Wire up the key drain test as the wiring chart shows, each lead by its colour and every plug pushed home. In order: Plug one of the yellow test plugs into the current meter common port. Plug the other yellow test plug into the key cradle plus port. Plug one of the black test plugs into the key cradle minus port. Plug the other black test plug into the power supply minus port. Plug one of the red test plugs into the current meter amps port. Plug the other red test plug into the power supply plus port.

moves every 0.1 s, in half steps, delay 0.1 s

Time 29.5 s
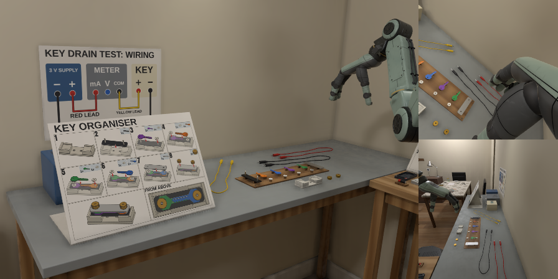C514 R626543595500600500435500576115t519487648i527625649m505626650r484626645e646551519

hold
B503500502
B510500507
B520500513
B529501520
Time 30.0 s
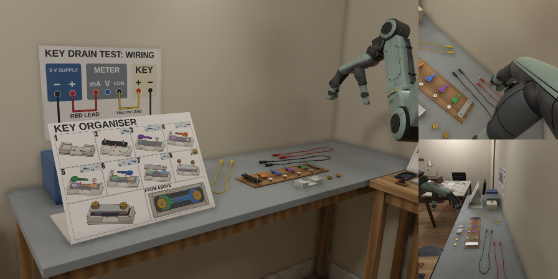C514 R618543598499600501433499574115t519487648i527625649m505626650r484626645e641551523

B538501526
R495502502 B545501529
B551501533
B555502537
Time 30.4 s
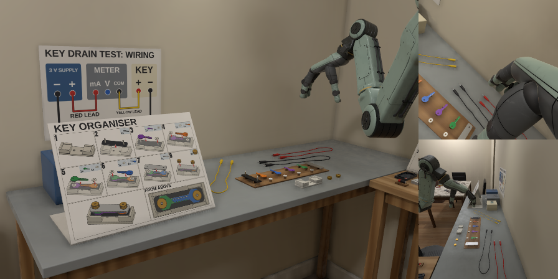C514 R593543608499600500427499568115t519487648i527625649m505626650r484626645e621551535

R496500500 B558502538
B558502537
B557502537
B554502536
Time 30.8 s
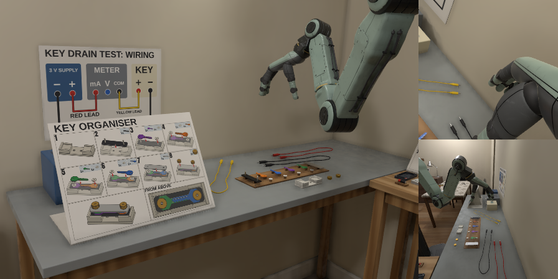C514 R556543618500600500419500559115t519487648i527625649m505626650r484626645e593551549

B550502533
B543501528
B536501522
R505498498 B527501518
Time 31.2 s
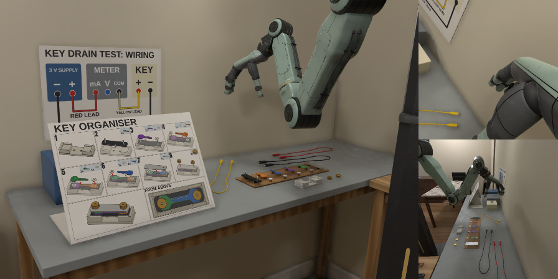C514 R527543623500600500414500552115t519487648i527625649m505626650r484626645e571551558

R507498498 B518500512
B508500504
hold
hold
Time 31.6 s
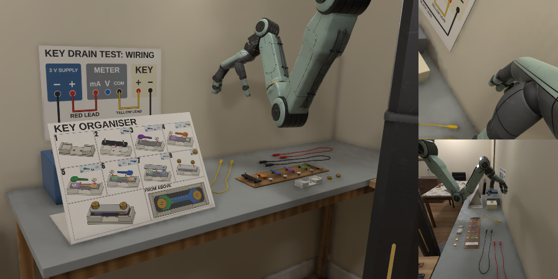C514 R521543624500600500413500550115t519487648i527625649m505626650r484626645e565551560

hold
hold
hold
hold
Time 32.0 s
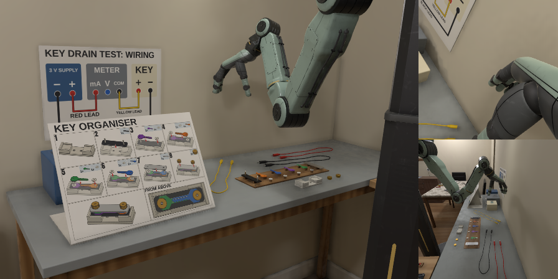C514 R521543624500600500413500550115t519487648i527625649m505626650r484626645e566551560

hold
hold
Ri499500500m500496500
Ri497500500m500472496r500482501
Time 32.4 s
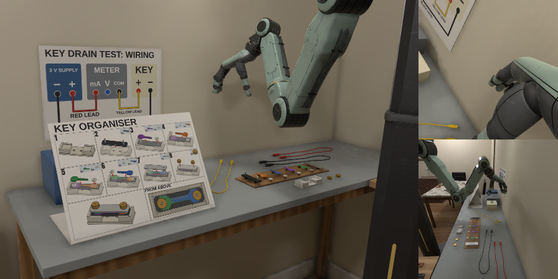C514 R522543624500600500413500550115t519487648i527625649m505625650r484626645e566551560

Ri494500500m501440475r500449490
Ri494500499m502438453r502426457
Rm502460449r503443438
Ri498501499m502484468r503475447
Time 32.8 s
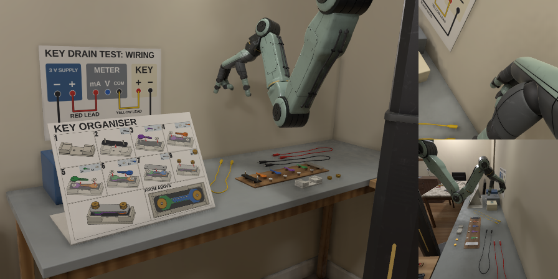C514 R522543624500600500413500550083t519487647i521621650m507557606r485551607e566551560

Rm501496488
Rm501498493r500500492
Rt500501500i499501500m500499495
R498506499499508502500t500504501i499497500
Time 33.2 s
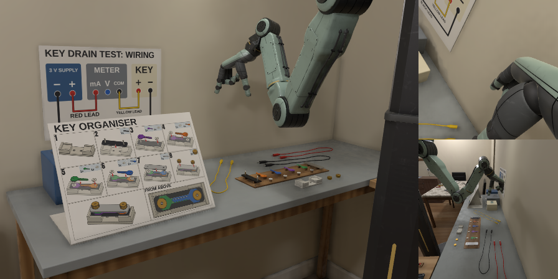C514 R522543624500600500413500550080t520487648i520620650m508553591r487548580e566551560

R496512499497518501500t500507501i500494500
R496518499497524501500t500510501i500491500
R494522500497530503500t500511500i500490499
R494524500496534505500t500511500i500490500
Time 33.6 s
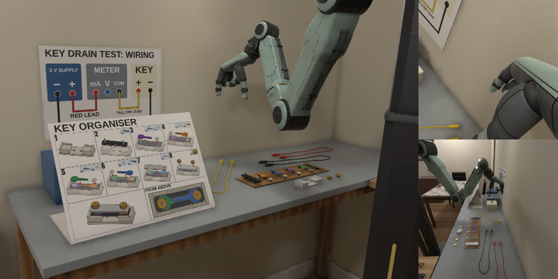C514 R520547624498600498424500565064t520498649i520610650m508552590r486548580e565554555

R494526500496534505500t500511500i500490497
R494524500497534503500t500510499i500490491
R494524498497534503500t500510494i501490485
R494526498498534506500t500511487i502491484
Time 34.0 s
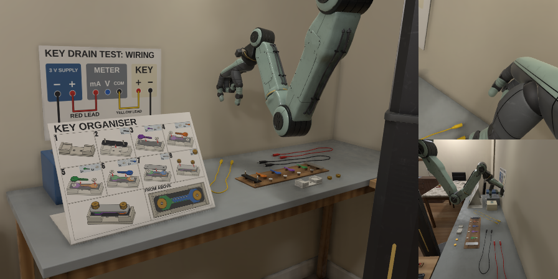C514 R519552624494600496444500583043t520512647i520595641m508552590r486548580e565557548

R494526498498534506500t502511481i503491489
R496526499499536504500t502508485i502490495
R496526499500536504500t501508492i501490499
R496526499500534506500t500509498i500495500
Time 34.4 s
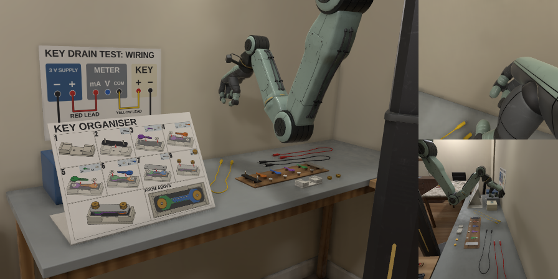C514 R518559623487599497472499596023t522525629i523582630m508552590r486548580e565561541

R496526499500534506500t500507501i500499500
R496526499500534506500t500504498i501494497m500500498r500501498
R496526499500534506500t500494500i500498500m500501500r500500499
R497528497502534507500t500497500
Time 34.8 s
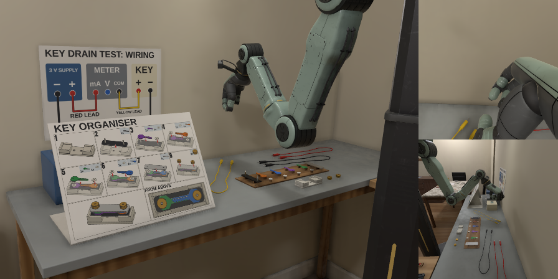C514 R517564623482598500495499600016t522530628i523578629m508552588r486549579e565563534

R499526497502534505500t501501501m500500501r500500501
R500528496502534505500
R497528497502534507500t500505500
R497528497502534505500t500505498i501495498m500500499r500500499
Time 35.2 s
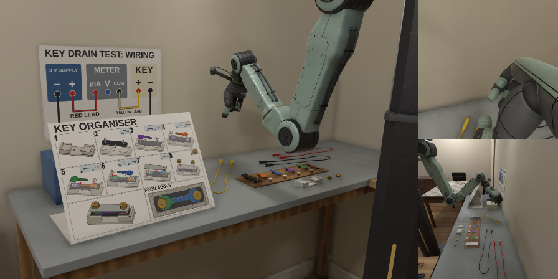C514 R516570623478597507522498598016t523531629i523579631m508552589r486549580e565564529

R497526497504534506500t500501500i500500499m500500501r501500500
R498528495504534506500t500501499i500498499m500501500r501500500
R498528495504534506500t500500501i500503501m500500501r500500501
R498528495504534506500
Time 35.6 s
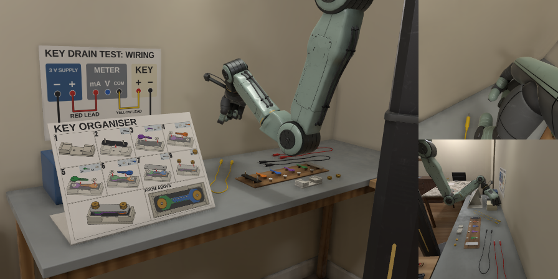C514 R516576622477596516547497588013t522533628i523578630m508553589r487549580e565565525

R500528496505534504500
R500530496507534505500
R498530495507534505500
R498530493507534505500
